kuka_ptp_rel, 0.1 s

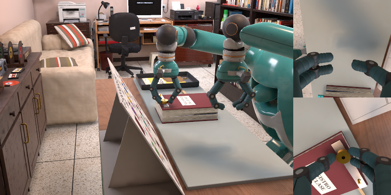R joints 129 34 -74 66 100 -100 94, 575 5 95, 0 -1 -100, 84 -54 1, 25, tips 0 -21 145, 12 20 145, -12 22 146. L joints 133 86 -78 106 -67 101 47, 469 268 146, -1 1 -100, 100 -10 -1, 30, tips 0 24 129, 12 -23 131, -12 -23 130. Torso joints 357. Base. Camera 932 1011 488, -26 -90 -34, -96 27 0

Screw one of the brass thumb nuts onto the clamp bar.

R: PTP_REL {A1 0.06, A2 0.25, A3 -0.21, A4 0.20, A5 0.33, A6 0.27, A7 -11.96}
R: GRIP(24.7)
